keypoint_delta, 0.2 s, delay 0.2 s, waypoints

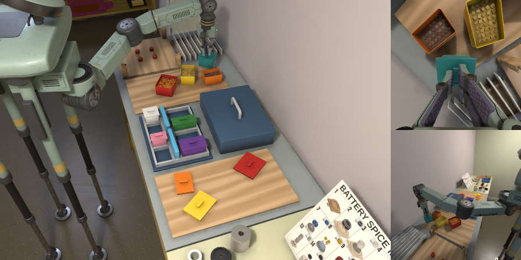R 52 961 1511, 1 100 1, -94 1 33, 10. Base. Camera 1082, 0 70 71, 100 1 0

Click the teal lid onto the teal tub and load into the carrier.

R485444451489500501509500494 B500500500
